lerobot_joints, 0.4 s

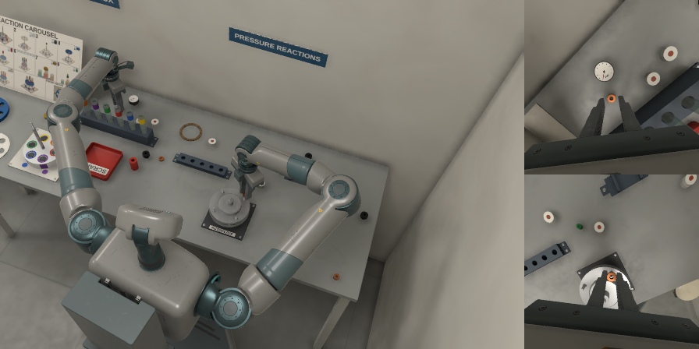R joints 112 22 -105 111 -72 77 -69, 517 -41 122, -1 1 -100, -45 -89 0, 21. L joints 97 54 -106 46 100 -85 -35, 681 648 39, 0 0 -100, -44 -90 0, 32. Torso joints 585. Base. Camera -333 -439 1623, 52 21 -83, 46 -89 6
{"right_j1.pos": 112.5, "right_j2.pos": 22.0, "right_j3.pos": -105.1, "right_j4.pos": 111.4, "right_j5.pos": -72.3, "right_j6.pos": 76.7, "right_j7.pos": -68.6, "right_grip.pos": 16, "left_j1.pos": 96.5, "left_j2.pos": 53.6, "left_j3.pos": -105.7, "left_j4.pos": 46.0, "left_j5.pos": 100.1, "left_j6.pos": -85.0, "left_j7.pos": -34.8, "left_grip.pos": 25, "t1.pos": 585.4, "forward.pos": 0.0, "left.pos": 0.0, "turn_left.pos": 0.0}

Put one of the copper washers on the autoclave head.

{"right_j1.pos": 111.6, "right_j2.pos": 21.9, "right_j3.pos": -105.6, "right_j4.pos": 112.2, "right_j5.pos": -73.5, "right_j6.pos": 75.8, "right_j7.pos": -67.7, "right_grip.pos": 9, "left_j1.pos": 96.5, "left_j2.pos": 53.6, "left_j3.pos": -105.7, "left_j4.pos": 46.0, "left_j5.pos": 100.1, "left_j6.pos": -85.0, "left_j7.pos": -34.8, "left_grip.pos": 25, "t1.pos": 585.4, "forward.pos": 0.0, "left.pos": -0.1, "turn_left.pos": 0.0}
